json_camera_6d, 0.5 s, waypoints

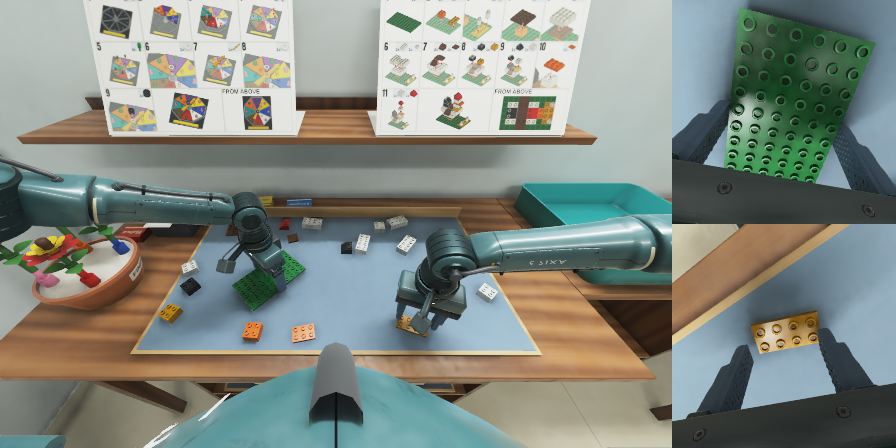R 173 200 478, 1 74 67, -94 -22 25, 61. L -171 130 572, 0 74 67, -73 -46 50, 95. Base. Head 0 42. Camera 511, 0 -74 -67
{"right": {"position": [0.173, 0.200, 0.478], "rotation": [-0.333, 0.634, -0.698, -0.943, -0.218, 0.251], "gripper": 0.061}, "left": {"position": [-0.171, 0.130, 0.572], "rotation": [-0.680, 0.493, -0.542, -0.733, -0.459, 0.502], "gripper": 0.095}, "base": [0.000, 0.000, 0.000], "head": [0.000, 0.732]}

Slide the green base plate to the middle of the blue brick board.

{"right": {"position": [0.173, 0.200, 0.478], "rotation": [-0.333, 0.634, -0.698, -0.943, -0.218, 0.251], "gripper": 0.061}, "left": {"position": [-0.111, 0.131, 0.570], "rotation": [-0.925, 0.255, -0.282, -0.381, -0.623, 0.684], "gripper": 0.085}, "base": [0.000, 0.000, 0.000], "head": [0.002, 0.732]}
